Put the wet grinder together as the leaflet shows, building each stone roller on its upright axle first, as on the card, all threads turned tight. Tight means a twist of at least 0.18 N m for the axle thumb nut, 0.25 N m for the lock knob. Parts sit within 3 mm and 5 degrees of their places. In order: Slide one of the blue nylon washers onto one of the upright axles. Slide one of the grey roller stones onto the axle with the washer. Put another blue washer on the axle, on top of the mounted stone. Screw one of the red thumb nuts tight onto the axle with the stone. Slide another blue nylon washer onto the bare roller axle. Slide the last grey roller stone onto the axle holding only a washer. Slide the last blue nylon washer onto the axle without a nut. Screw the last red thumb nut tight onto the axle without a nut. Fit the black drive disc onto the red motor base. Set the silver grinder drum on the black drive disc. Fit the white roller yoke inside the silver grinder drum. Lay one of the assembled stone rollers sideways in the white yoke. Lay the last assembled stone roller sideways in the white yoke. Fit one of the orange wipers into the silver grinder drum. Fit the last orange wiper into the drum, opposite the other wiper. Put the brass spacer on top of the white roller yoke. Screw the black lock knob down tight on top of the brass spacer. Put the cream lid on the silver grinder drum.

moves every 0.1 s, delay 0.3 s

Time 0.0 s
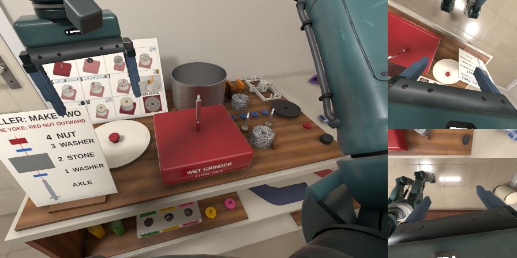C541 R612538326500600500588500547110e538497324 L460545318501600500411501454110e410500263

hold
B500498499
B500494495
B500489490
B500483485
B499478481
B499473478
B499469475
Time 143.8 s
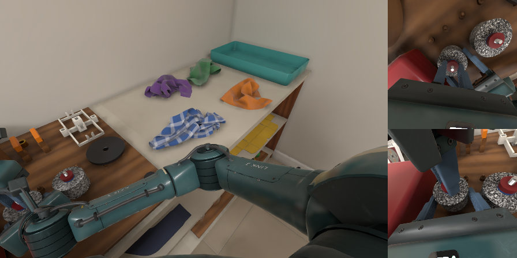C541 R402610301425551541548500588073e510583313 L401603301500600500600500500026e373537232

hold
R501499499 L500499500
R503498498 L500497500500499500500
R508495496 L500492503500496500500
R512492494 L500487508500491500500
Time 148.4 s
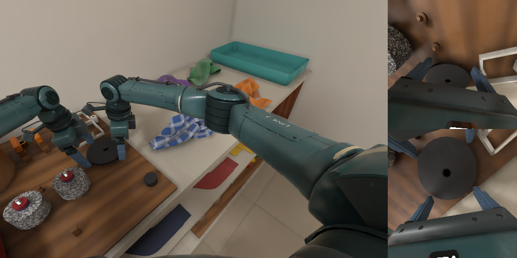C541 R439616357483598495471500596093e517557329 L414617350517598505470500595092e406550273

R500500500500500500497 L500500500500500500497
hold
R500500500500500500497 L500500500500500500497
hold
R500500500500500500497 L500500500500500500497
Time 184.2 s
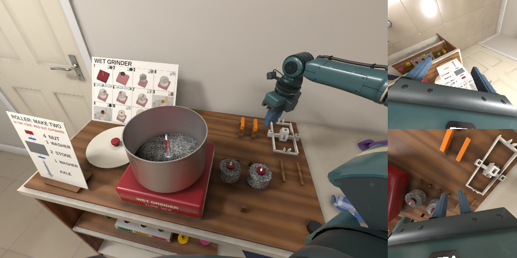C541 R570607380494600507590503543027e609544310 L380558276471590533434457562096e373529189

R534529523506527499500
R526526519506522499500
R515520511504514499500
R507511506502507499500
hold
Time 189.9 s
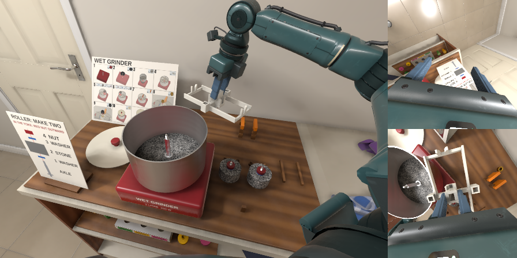C541 R514574373482598510565504576026e589537327 L380557276471590533434457562096e373529189

R448502469502482500500
R451509469501483500500
R460515473500486500500e472502507
R471517479500489499500
R483513487500493499500
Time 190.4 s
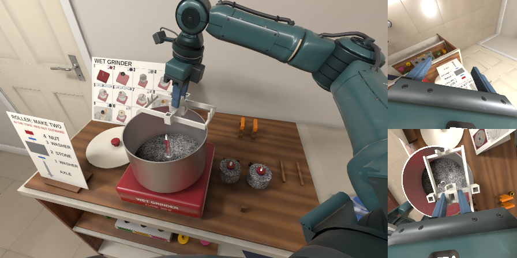C541 R486572357479598507536501593026e571536335 L380558276471590533434457562096e373529189

R492509494
hold
R500501500
R500499500
hold
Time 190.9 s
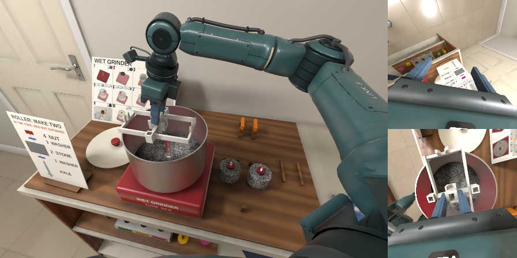C541 R475578349480598505523500597026e560537337 L380558276471590533434457562096e373529189

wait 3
R503501500
R507503499500499501500
R511506498
R512509498500499501500
R509512499
R504513500
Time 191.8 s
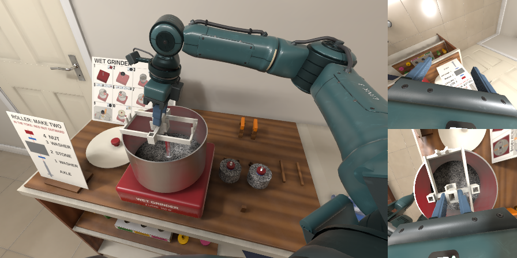C541 R477579349479598504522500597026e562538337 L380558276471590533434457562096e373529189

R501513499
R500512499
R500509500
R500506500
R500503500
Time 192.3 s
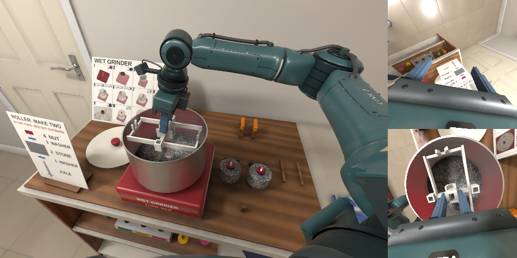C541 R480586348478598504522501598026e566541336 L380558276471590533434457562096e373529189

hold
hold
R500503500
R500509500
R501517500
R501522500
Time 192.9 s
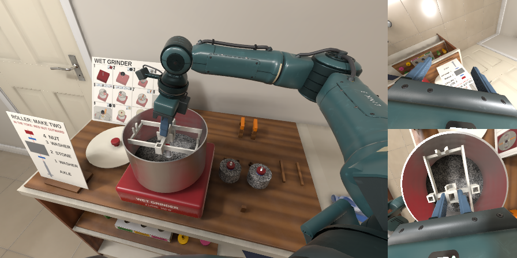C541 R480588348478598504522500598026e566542336 L380558276471590533434457562096e373529189

R500526500
R500526500
R500522500
R500516500e499502500
R500508500
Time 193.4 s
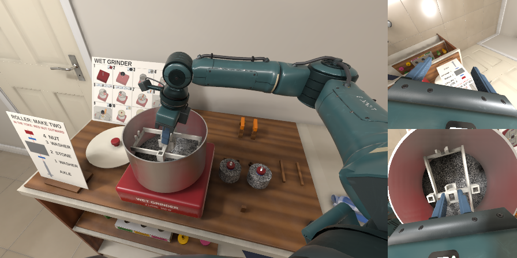C541 R480597348478598504522500598026e566546336 L380558276471590533434457562096e373529189

R500503500
hold
hold
R500501500500500500512
hold
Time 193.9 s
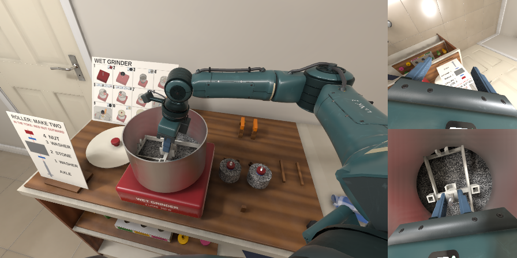C541 R480605348478598505522500598026e566548336 L380557276471590533434457562096e373529189

hold
hold
R500499500
R500498500
R500493500500499500500
R501486500501498500500
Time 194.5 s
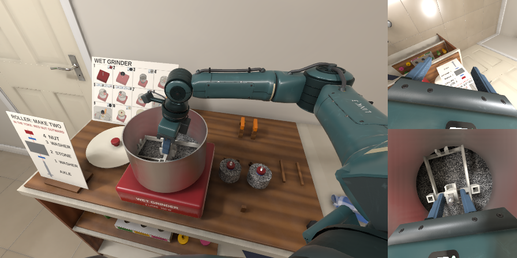C541 R480605348478598505522500598038e566549336 L380557276471590533434457562096e373529189

R503480501505493500500
R508475502510486500500
R514471505517478500500
R522469510523474499500
R528468516527474498500
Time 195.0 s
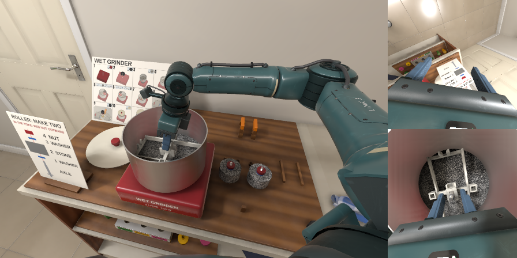C541 R480600348478597506517497598038e567546336 L380557276471590533434457562096e373529189

R533468522529477496500
R537474526530481494500
R540483529531484491500
R541496529530487488500
R542511527529488485500
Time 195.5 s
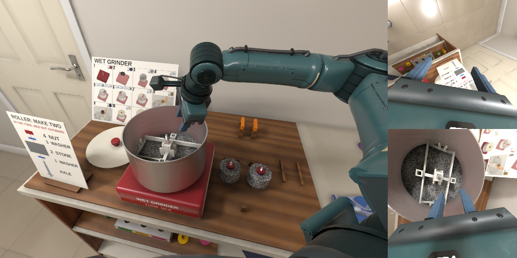C541 R492583355472589536476457587038e583540330 L380557276471590533434457562096e373529189

R541526522527489482500
R539536515526489479500
R537541506524488476540
R537542497522488473540
R536540488521488472540
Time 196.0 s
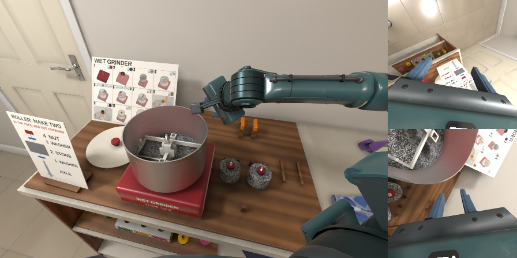C541 R514584369477566571444431546038e601543318 L380557276471590533434457562096e373529189

R536537479520488472535
R536534471518488473500
R535530465517489474500e508505489
R534527460515490476500e505505492
R533525456513490479500e505506491
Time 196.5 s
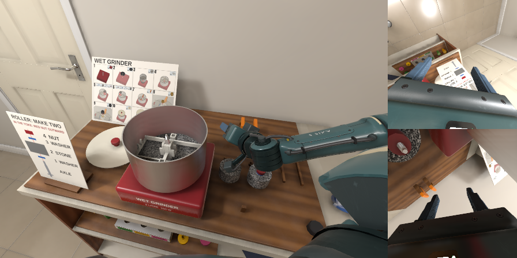C541 R534606366485543589410457505071e609549309 L380557276471590533434457562096e373529189

R531526454511491484500e505510491
R528528455509491490500
R522529462508491496500
R516529472507491502500e494524500
R509523483506492504500e494523499
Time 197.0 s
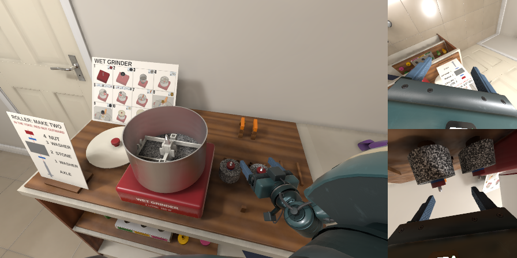C541 R552622344481526595402498481088e613552304 L380558276471590533434457562096e373529189

R504514492504495504500e496515499
R501506498
hold
R500501501500500500500
hold
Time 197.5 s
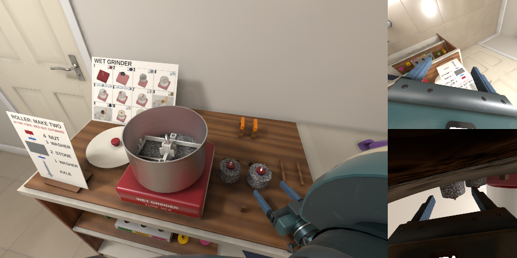C541 R559634331468514594405500467088e610563303 L380558276471590533434457562096e373529189

R500500500
hold
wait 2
R500500503
R499500506
R497501510
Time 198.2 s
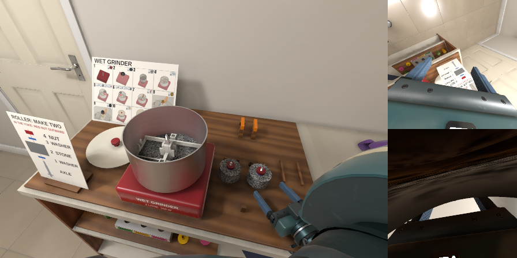C541 R560634331467513594406500467088e610563303 L380558276471590533434457562096e373529189

R496502513
R495502515
R495502516
R494502515
R496502512
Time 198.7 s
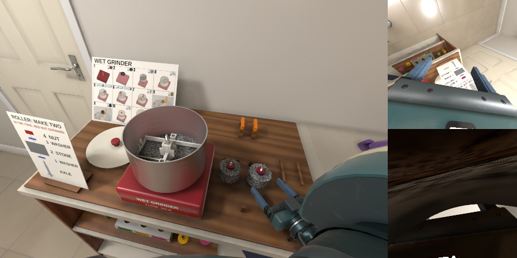C541 R558635335467513594406500467088e610563304 L380558276471590533434457562096e373529189

R497502508
R498501505
R499500502
hold
R500500500500500500460
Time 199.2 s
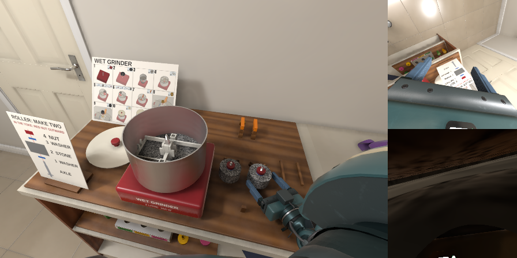C541 R556636342467513594406500467088e609563305 L380558276471590533434457562096e373529189

R500500500500500500460
R500500500500500500460
R500500500500500500460
R500500500500500500490
R500500500500500500490
R500500500500500500490
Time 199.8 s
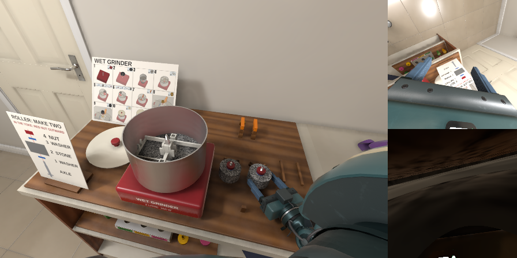C541 R556636342467513594406500467073e609563305 L380558276471590533434457562096e373529189

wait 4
R500498500
R500495500
R500489500
R500481500
R499473500501499501500
R497465502501498502500
R490459506500496506500
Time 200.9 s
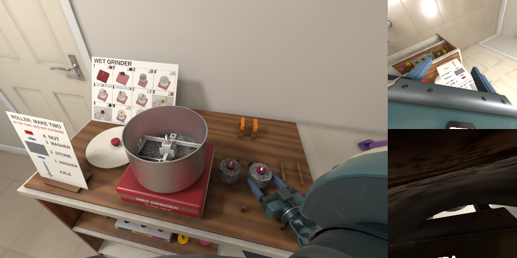C541 R556634342467515593406500467073e609561304 L380558276471590533434457562096e373529189

R482454511500494510500
R472451516500491514500
R464448521500489516500
R458448524499488516500
R456450524498487514500
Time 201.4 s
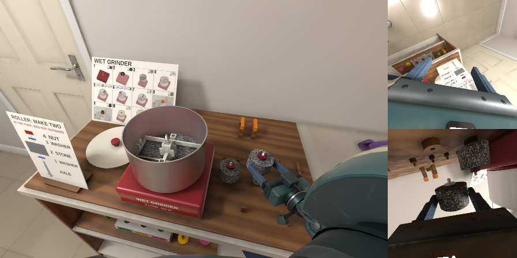C541 R552616344461513591408492462073e616548298 L380558276471590533434457562096e373529189

R454451523498486512500
R452452522498486510500
R450456520498485506500
R449459519498483502500
R447465517499481497500
